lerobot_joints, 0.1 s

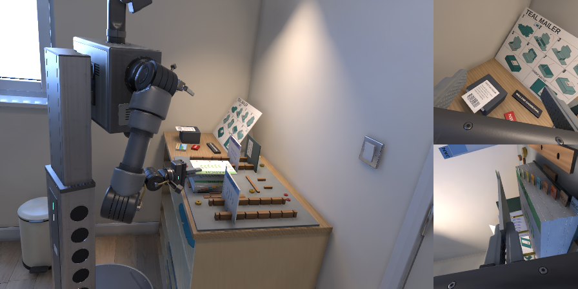R joints -24 15 -54 116 59 10 -96, 345 -162 96, 100 -8 0, 0 0 -100, 4. L joints 26 -3 19 131 -31 -95 21, 584 342 320, 85 20 -49, 24 -97 2, 110. Torso joints 803. Base. Camera -417 -1123 652, 62 71 -33, 77 -62 12
{"right_j1.pos": -24.4, "right_j2.pos": 15.0, "right_j3.pos": -54.1, "right_j4.pos": 116.0, "right_j5.pos": 58.8, "right_j6.pos": 9.7, "right_j7.pos": -95.7, "right_grip.pos": 3, "left_j1.pos": 26.1, "left_j2.pos": -3.0, "left_j3.pos": 18.9, "left_j4.pos": 131.2, "left_j5.pos": -31.1, "left_j6.pos": -95.4, "left_j7.pos": 21.4, "left_grip.pos": 100, "t1.pos": 802.8, "forward.pos": 0.0, "left.pos": 0.0, "turn_left.pos": 0.0}

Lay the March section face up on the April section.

{"right_j1.pos": -24.3, "right_j2.pos": 15.1, "right_j3.pos": -53.9, "right_j4.pos": 115.1, "right_j5.pos": 58.8, "right_j6.pos": 10.2, "right_j7.pos": -94.7, "right_grip.pos": 0, "left_j1.pos": 26.1, "left_j2.pos": -3.0, "left_j3.pos": 19.0, "left_j4.pos": 131.2, "left_j5.pos": -31.1, "left_j6.pos": -95.4, "left_j7.pos": 21.4, "left_grip.pos": 100, "t1.pos": 802.9, "forward.pos": 0.1, "left.pos": -0.1, "turn_left.pos": 0.0}
